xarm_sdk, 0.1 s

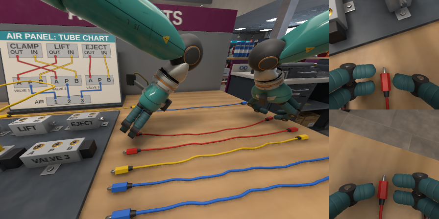R 545 -381 872, 20 -57 -80, -86 -49 14, 20, tips 0 -19 129, 12 18 131, -12 18 131. L 457 93 874, -2 58 -81, 98 -15 -14, 20, tips 0 19 129, 12 -18 130, -12 -18 131. Base. Head 0 26. Camera 200 0 1058, 90 0 -43, 0 -100 0
right.set_servo_cartesian([544.6, -380.7, 872.0, 170.3, -35.7, -54.5])
right.set_gripper_position(136)
right.move_thumb(0.0, -19.4, 129.4)
right.move_index(11.5, 17.7, 130.5)
right.move_middle(-11.5, 18.0, 130.7)
left.set_servo_cartesian([457.2, 92.5, 873.8, -170.3, -34.6, 75.6])
left.set_gripper_position(134)
left.move_thumb(0.0, 19.0, 129.2)
left.move_index(11.5, -17.9, 130.5)
left.move_middle(-11.5, -18.0, 130.8)
base.move(0.0, 0.0, 0.0)
head.move(0.1, 25.8)

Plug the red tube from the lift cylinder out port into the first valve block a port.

right.set_servo_cartesian([545.2, -378.6, 869.1, 169.9, -36.1, -48.3])
right.set_gripper_position(134)
right.move_thumb(0.0, -19.3, 128.8)
right.move_index(11.5, 18.0, 130.3)
right.move_middle(-11.5, 18.0, 130.8)
left.set_servo_cartesian([457.9, 90.5, 870.8, -170.3, -34.6, 69.1])
left.set_gripper_position(136)
left.move_thumb(0.0, 19.2, 129.3)
left.move_index(11.5, -18.4, 130.4)
left.move_middle(-11.5, -18.5, 130.8)
base.move(-0.2, 0.0, 0.0)
